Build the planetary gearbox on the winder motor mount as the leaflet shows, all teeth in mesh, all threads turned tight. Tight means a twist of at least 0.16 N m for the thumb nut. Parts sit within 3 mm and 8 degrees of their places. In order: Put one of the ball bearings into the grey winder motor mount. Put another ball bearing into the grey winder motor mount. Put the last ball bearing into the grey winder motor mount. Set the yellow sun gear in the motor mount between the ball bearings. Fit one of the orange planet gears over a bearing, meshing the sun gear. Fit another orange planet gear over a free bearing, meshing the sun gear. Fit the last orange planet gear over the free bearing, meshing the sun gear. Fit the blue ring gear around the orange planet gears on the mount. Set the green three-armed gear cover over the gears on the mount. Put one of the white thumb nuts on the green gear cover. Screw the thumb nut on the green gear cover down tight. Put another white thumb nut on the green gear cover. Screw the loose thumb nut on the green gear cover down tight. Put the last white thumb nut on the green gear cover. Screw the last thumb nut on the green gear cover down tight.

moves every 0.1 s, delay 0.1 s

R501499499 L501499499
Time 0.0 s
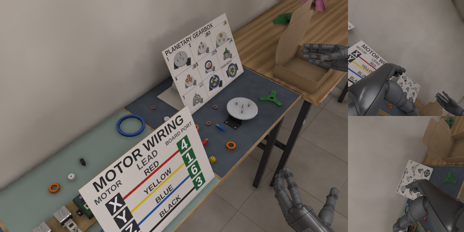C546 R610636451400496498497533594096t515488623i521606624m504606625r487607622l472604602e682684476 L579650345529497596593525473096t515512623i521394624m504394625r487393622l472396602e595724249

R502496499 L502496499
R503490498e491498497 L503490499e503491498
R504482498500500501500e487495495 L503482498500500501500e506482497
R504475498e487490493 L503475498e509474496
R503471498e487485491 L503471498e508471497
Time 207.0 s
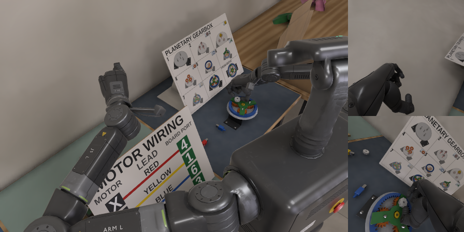C546 R568720490500600500426500567014t514526607i518567608m506544574r490540566l479539560e660655453 L459653432473567569510573433029t516484607i516423607m506457574r490460566l478461559e441655312

R484498498
R494499497t503504498
R507499492t500504498
R517500486
R518500485t498500500
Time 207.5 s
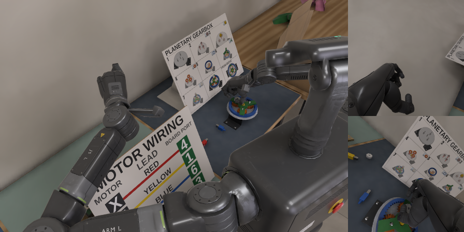C546 R564720487500600500426500567012t520528606i518567608m506544574r490540566l479539560e658655454 L458653432473567569510573433029t515484607i516423607m506457574r490460566l478461559e441655311

R511499493t497499501
R503499503
R502500510i500496498
R503500512t500499500
R503500511
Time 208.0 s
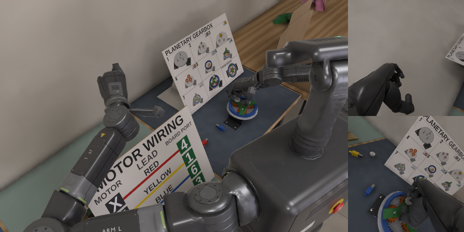C546 R568720485500600500425500567013t517527606i518568608m506544574r490540566l479539560e662654452 L458653432473567569510573433029t516484607i516423607m506457574r490460566l478461559e441655311

R500499507i499497499
R498499503
hold
Ri499500500
R500499500i500501500
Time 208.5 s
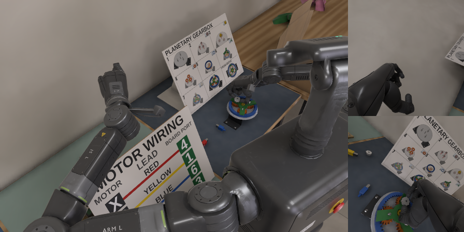C546 R568720488500600500426500567013t518527606i517566607m506543574r490540566l479539560e661654452 L459653432473567569510573433029t515484607i516423607m506457574r490460566l478461559e441655311

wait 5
R502500498
R505501497
R508501499
R510500501
R512500501
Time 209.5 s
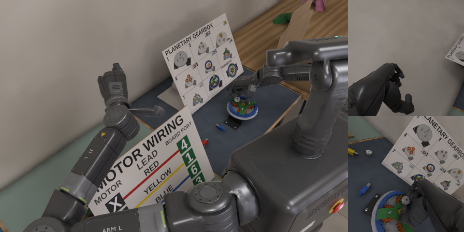C546 R569720488500600501426499567014t518527606i517568607m506544574r490540566l479539560e662654452 L459653432473567569510573433029t516484607i516423607m506457574r490460566l478461559e441655311

R511500500i500498500
R503499503i500497500
R493499508i500496500
R485499513
R484499514i500499500
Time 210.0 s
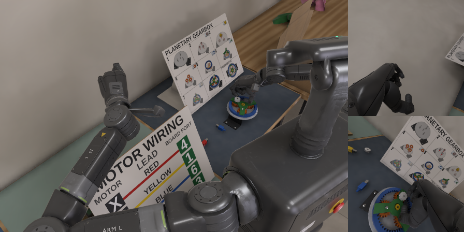C546 R571720489500600500426500567014t518527606i517567608m506544574r490540566l479539560e663654451 L459653432473567569510573433029t516484607i516423607m506457574r490460566l478461559e441655311

R490499506i500501499
R496498496i500501500
R497498489
R495498486t503501499
R491498487
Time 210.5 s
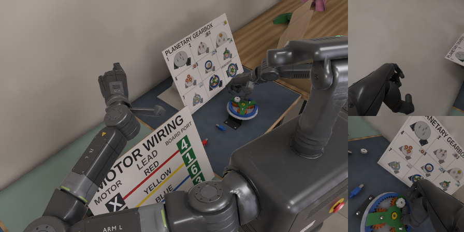C546 R568720492500600500426500567014t514526607i517567608m506544574r490540566l479539560e660655453 L459653432473567569510573433029t515484607i516423607m506457574r490460566l478461559e441655311

R487498489t505501500
R484499495t505502499
R484499498t505503499
R494499497t503505498
R506499492t501505497
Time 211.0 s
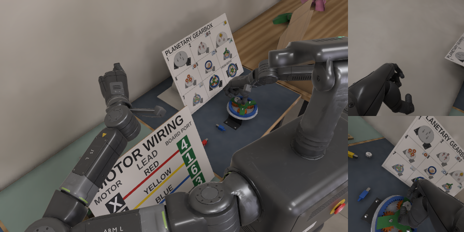C546 R564720488500600500426500567016t519524608i517567608m506544574r490540566l479539560e657656454 L459653431473567569510573433029t515484607i516423607m506457574r490460566l478461559e441655311

R516500486t500504498
R517500485t498501499
R511499493t498499501
R503499503t498498501e501495500
R502500510i500497498
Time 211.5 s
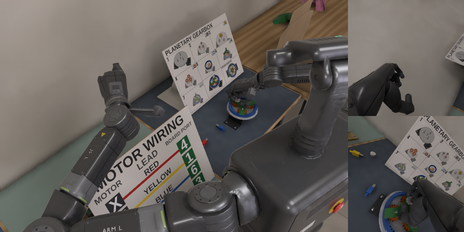C546 R568720483499600501425499567013t519529605i517570609m506544574r490540566l479539560e662655452 L459653432473567569510573433029t515484607i516423607m506457574r490460566l478461559e441655311

R504499513i500497498
R503499511
R500499508i500497499
hold
hold
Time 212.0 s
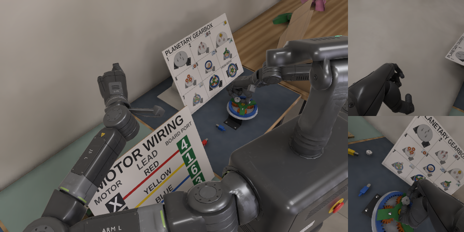C546 R568720488500600500426500567013t518527606i517567607m506544574r490540566l479539560e661654452 L459653432473567569510573433029t516484607i516423607m506457574r490460566l478461559e441655311

Ri500500501
Ri500501501
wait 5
R502500498
R504500497
R508500499
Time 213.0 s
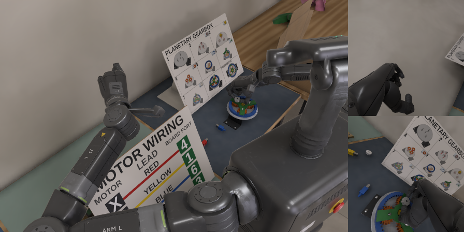C546 R568720488500600500426500567013t518527606i517567608m506544574r490540566l479539560e661654452 L459653432473567569510573433029t515484607i516423607m506457574r490460566l478461559e441655311

R510499502
R512500501
R511500500i500498499
R503500503
R493499509i500495498
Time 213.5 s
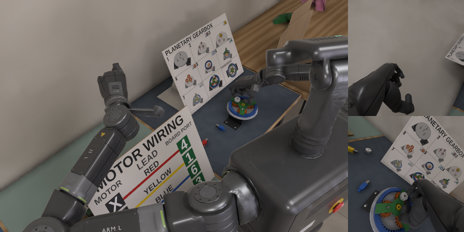C546 R572720488500600500426500567015t518527606i517570609m506544574r490540566l479539560e664653450 L458653432473567569510573433029t515484607i516423607m506457574r490460566l478461559e441655311

R485499513
R484498514
R490499506i500500501
R495498497i500501501
R496499490
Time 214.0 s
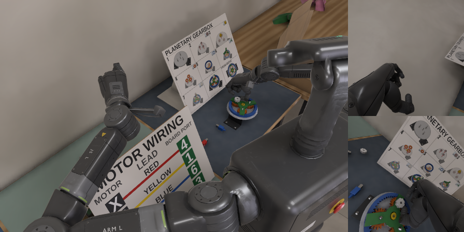C546 R568721493500600500426500567015t516525607i517566608m506544574r490540566l479539560e659654453 L459653432473567569510573433029t515484607i516423607m506457574r490460566l478461559e441655311

R494499487t503503499
R491498488
R487498489t506503499
R484498494
R484498497t507504498
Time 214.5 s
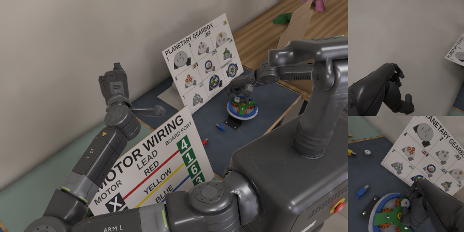C546 R566721489500600500426500567015t514525608i517567608m506544574r490540566l479539560e659655453 L459653432473567569510573433029t516484607i516423607m506457574r490460566l478461559e441655311

R492498495t506505497
R501498491t506507496
R511498487
R516499485t499500500
R511499493t497498502
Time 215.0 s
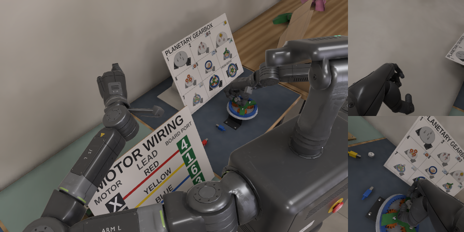C546 R566721485500600500426500567010t521530605i517567608m506544574r490540566l479539560e660655453 L458653432473567569510573433029t515484607i516423607m506457574r490460566l478461559e441655311

R504499503t496497502
R502500511
R504499513
R504499513i499501500
R502499513
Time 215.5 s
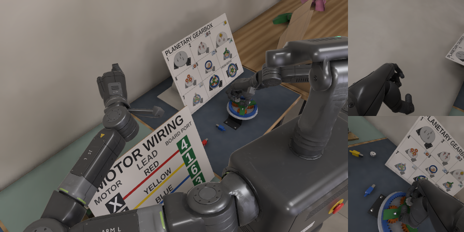C546 R567721484500600500425500566012t517527607i519565607m506544574r490540566l479539560e661655452 L458653431473567569510573433029t515484607i516423607m506457574r490460566l478461559e441655311

R503499512i498503501
Ri498504501
Ri497506502
hold
Ri497507502
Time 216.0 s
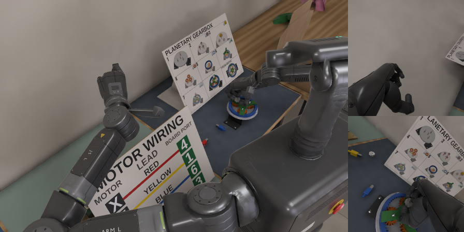C546 R567721486500600500425500566012t517527607i518564606m506544574r490540566l479539560e661655452 L458653431473567569510573433029t515484607i516423607m506457574r490460566l478461559e441655311

R505498509i497507502
Ri499502500
Ri500498499
Ri500497499
Ri500498500
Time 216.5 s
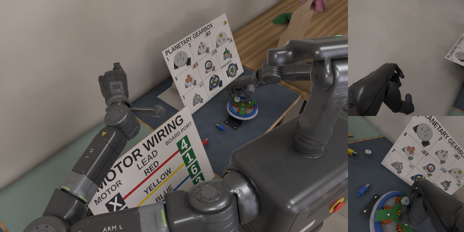C546 R568721488500600500426500567015t517526607i517569608m506544574r490540566l479539560e661655452 L459653432473567569510573433029t515484607i516423607m506457574r490460566l478461559e441655312

hold
Ri500499500
hold
R501499499
R503499497
R506499497
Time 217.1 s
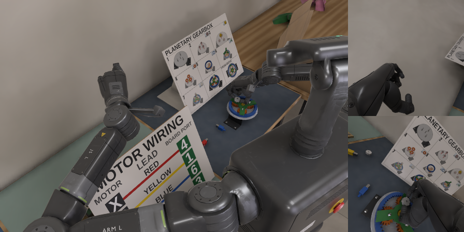C546 R568720488500600500426500567014t517527607i517567608m506544574r490540566l479539560e661655452 L459653432473567569510573433029t516484607i516423607m506457574r490460566l478461559e441655311

R509499500
R511499502
R513500501
R509500500
R500500505i501496499e497497503
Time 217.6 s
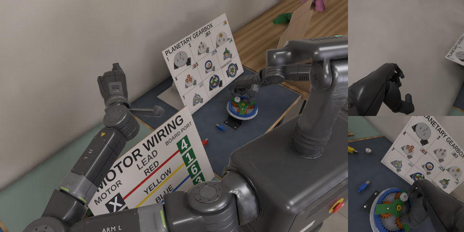C546 R572720488500600500426499567015t517527607i517570609m506544574r490540566l479539560e664654450 L458653432473567569510573433029t515484607i516423607m506457574r490460566l478461559e441655311

R490500510i501495498
R484499514
R485499511i500499500
R492498502i500501501
R497498493
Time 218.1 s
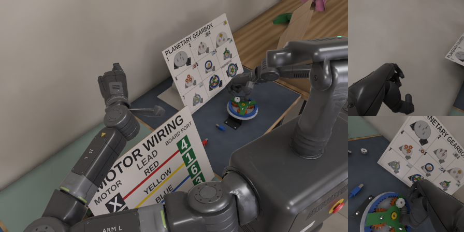C546 R568721493500600500426500567015t516525608i518566607m506544574r490540566l479539560e660654453 L459653432473567569510573433029t515484607i516423607m506457574r490460566l478461559e441655311

R497498488t503503498
R494498487
R490498487t505501499
R486498488
R483498491t510501499
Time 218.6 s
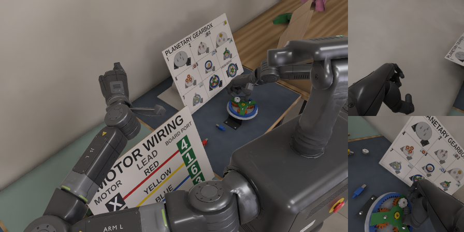C546 R567721491500600501426500567013t510527606i518567608m506544574r490540566l479539560e660655453 L459653432473567569510573432029t516484607i516423607m506457574r490460566l478461559e441655312

R484498490t512501499
R492499486t515502498
R499499480t516503498
R505499475t518503498
R508498481t514503497
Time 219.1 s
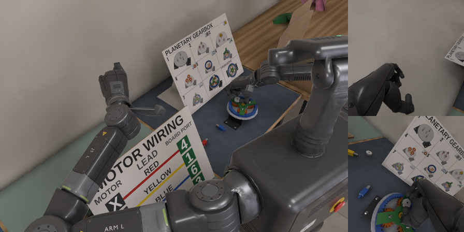C546 R566721486499600500425500566013t518527606i518567608m506544574r490540566l479539560e659655453 L459653432473567569510573433029t516484607i516423607m506457574r490460566l478461559e441655311

R508499496t499500500
R504500507t494498501
R502500512t493498502
R504500513t496499501i499501500
R503500511
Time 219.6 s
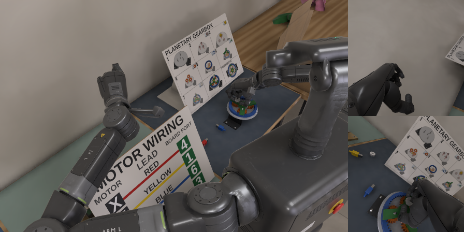C546 R567720485499600500425500566013t518527606i518566608m506544574r490540566l479539560e661655452 L458653431473567569510573433029t516484607i516423607m506457574r490460566l478461559e441655311

R502500510
R503499509
hold
hold
hold
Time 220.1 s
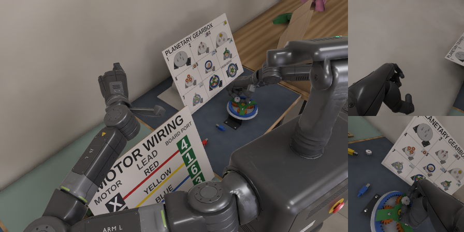C546 R568721488500600500426500567013t518527606i517567608m506544574r490540566l479539560e661655452 L459653432473567569510573433029t516484607i516423607m506457574r490460566l478461559e441655312

hold
hold
hold
hold
hold
R500499500500492500500
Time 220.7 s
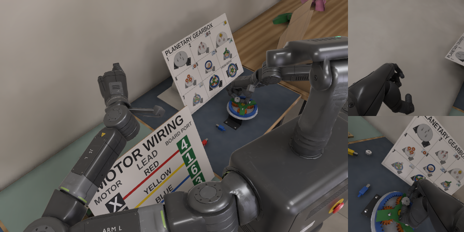C546 R568721488500600500426500567013t518527606i517567608m506544574r490540566l479539560e661655452 L459653432473567569510573433029t515484607i516423607m506457574r490460566l478461559e441655311

R500499500500483500500e501493500
R500499500500473500500
R500499499500467500500
R500499500500464500500
R499499500500463500500
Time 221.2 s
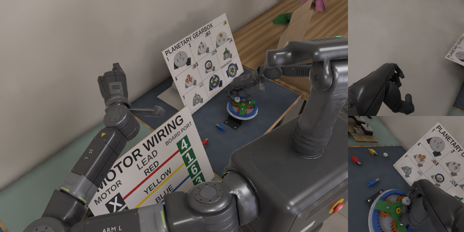C546 R568721488500600500407500536013t518527606i517567608m506544574r490540566l479539560e661653453 L459653432473567569510573433029t516484607i516423607m506457574r490460566l478461559e441655311

R499499500500462500500
R498499499500460500500e483515508
R499499499500454501500
R499499498500449501500
R499499499500447501500
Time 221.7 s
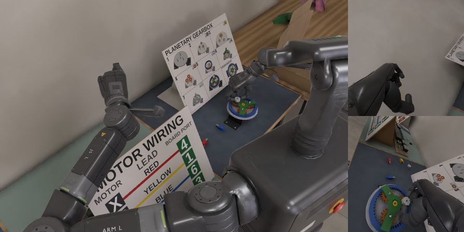C546 R568721488500600500405500470013t518527606i517567608m506544574r490540566l479539560e654657456 L459653432473567569510573433029t515484607i516423607m506457574r490460566l478461559e441655311

R499498499500450500500
R499498499500456500500e459502514
R500498499500468499500
R500499499501482499500
hold
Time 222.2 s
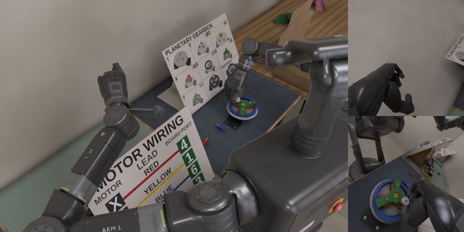C546 R567720488499600500446500416013t517527606i517567608m506544574r490540566l479539560e636660463 L458653432473567569510573433029t515484607i516423607m506457574r490460566l478461559e441655311

hold
hold
R502498499
Rt500503500i500497500
Rt500505500i501495500
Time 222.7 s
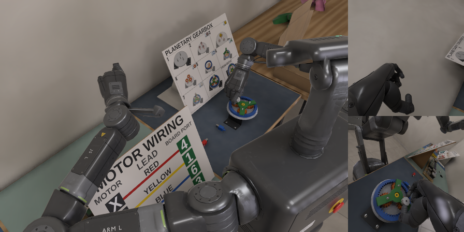C546 R567720488500600501448501414013t517527606i517567608m506544574r490540566l479539560e635660463 L459653432473567569510573433029t516484607i516423607m506457574r490460566l478461559e441655311

R501498500
Rt500501500i501495500
Rt500502499i500496498
R501499499t501510495i502488494m500500497r500500497l500500498
Rt502518490i504482488l501500497
Rt502519489i504480487m500500497r500500497
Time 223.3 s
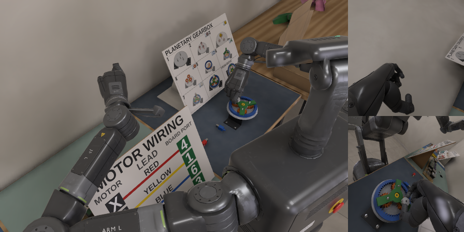C546 R567720488500600501448501414008t517530606i518564608m506544573r490540566l479539559e635660463 L458653432473567569510573433029t516484607i516423607m506457574r490460566l478461559e441655311

Rt503521489i505479487m500500497r500500497l501501497
Rm500500497r500500497
R501499499500502500500m500500497r500500497l500500498
R501499500500514500500i505478486m500500497r500500497l500500498
R501499500500527501500
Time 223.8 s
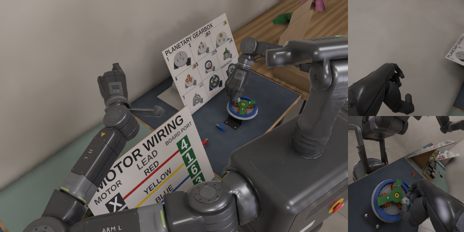C546 R567720488500600501448501415008t517531607i517564609m506544568r490540561l479540555e635660463 L458653432473567569510573433029t515484607i516423607m506457574r490460566l478461559e441655311

R501499500500535501500m500500497r500501497l500501498
R501499500500535501500e532495489
R501500500500528500500
R501500500500521500500m500501498r499501499l500501499
R500499500500497500500
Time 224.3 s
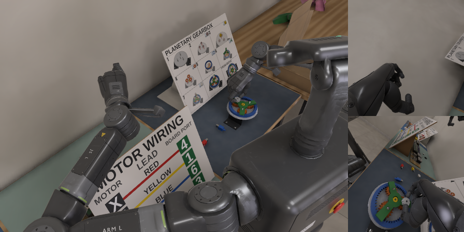C546 R568720488500600501415500448008t515531607i518564609m506544565r490541557l479541552e648659459 L459653432473567569510573433029t515484607i516423607m506457574r490460566l478461559e441655311

hold
Rr500501499l500500499
hold
hold
Rt504516492i503483490
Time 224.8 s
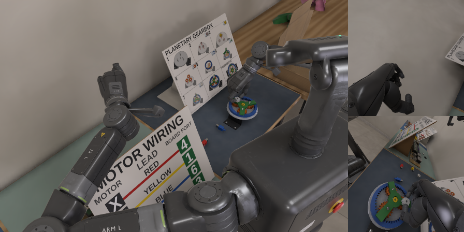C546 R568720488500600500416500445008t516531607i518564609m506545563r490542556l478542551e647659459 L458653432473567569510573433029t516484607i516423607m506457574r490460566l478461559e441655311

Rt501506497i501494497
Rt500499500i500501500
Rt500498500
Rt500497500i500502500
Rt500497500i500503500
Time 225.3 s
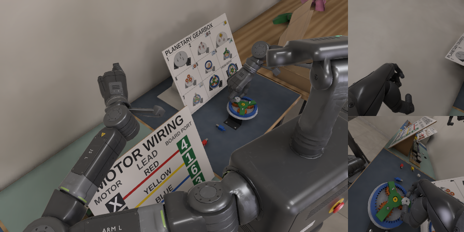C546 R568720488500600501416500445010t515530607i517565609m506545563r490542556l478541551e647659459 L459653432473567569510573433029t515484607i516423607m506457574r490460566l478461559e441655311

Rt500496500i500505500
Rt500498500m500500502r500499502l500500501
Rt501498500i500502499m500499506l500499503
Ri499500499m500500506r500499506
Rm500500506r500499504l501498505
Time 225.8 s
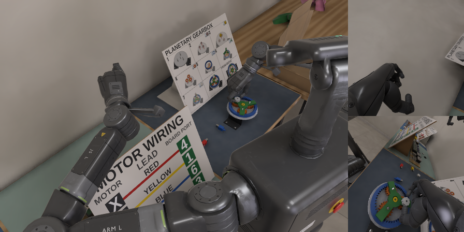C546 R568720488500600501416500445016t516526606i517570608m506544567r490541558l478541553e647659459 L459653432473567569510573433029t515484607i516423607m506457574r490460566l478461559e441655311

Rt501500500i500499500m500500505l501500504
Rm500499504r500500502
Rm500499503r500500502l500500502
Rr500500502
Rm500500501r500500502l500500501
Rt501505500i501495500r500500503l501499502
hold
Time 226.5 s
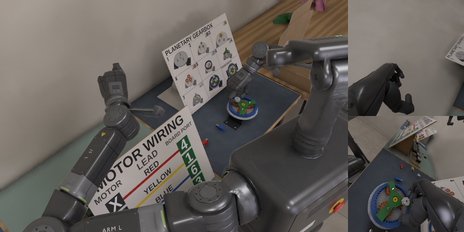C546 R568720488500600500416500445015t517526606i517569608m506543574r490540564l478540558e647659459 L459653432473567569510573433029t516484607i516423607m506457574r490460566l478461559e441655311

Ri500495500
Rt500502500i500494500
Rt500500499i501496498
Rt500509495i502489493m500500497r500500498l500500498
Rt502517491i504482488r500500497
Rt502519490i504481487m500500497l501500497
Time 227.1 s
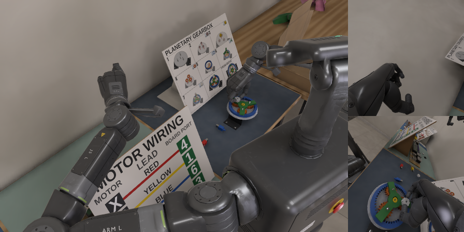C546 R568720488500600500416500445009t518529606i518563608m506543574r490540566l479539560e647659459 L458653432473567569510573433029t515484607i516423607m506457574r490460566l478461559e441655311

Rt503521490i505478487m500500497r500500497l501501497
Rm500500497r500500497
Rm500500497r500500497l500500498
Ri505478486m500500497r500500497l500500498
hold
